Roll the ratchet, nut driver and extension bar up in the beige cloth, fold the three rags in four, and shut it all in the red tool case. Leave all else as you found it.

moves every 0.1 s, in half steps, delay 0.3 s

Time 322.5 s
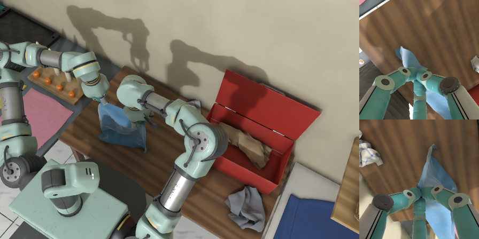C558 R491752399510598517402513485003t500494647i509507647m491506647e535679341 L453752421510598517549480585000t500502648i506495648m493497644e380708423

R525536539505500497500 L524536537505500497500
R525536539505500497500e506532526 L524534537505500497500
R524536537505500497500e505530525 L524534537
R524534537506500499500 L525534539505500497500
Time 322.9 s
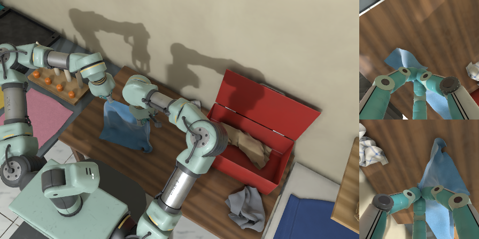C558 R495758406512597519402515485003t500494647i509507647m491506647e536685346 L457758428512597519549478584000t500502648i506495648m493497644e382712425

R525534539506500499500 L525534539505500497500
R525534539505500497500 L525534539505500497500
R525534539505500497500 L525534539506500499500
R525534539 L525534539506500499500
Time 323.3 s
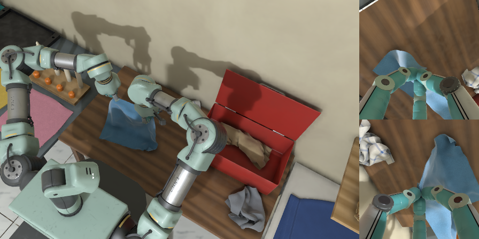C558 R499765414513597522402516485003t500494647i509507647m491506647e537690350 L461765435513597522549475584000t500502648i506495648m493497644e384716427

R525534539505500497500 L525534539505500497500
R525534539505500497500 L525532539505500497500
R525532539505500497500 L523532540505500497500
R526530540506500499500 L526530540505500497500
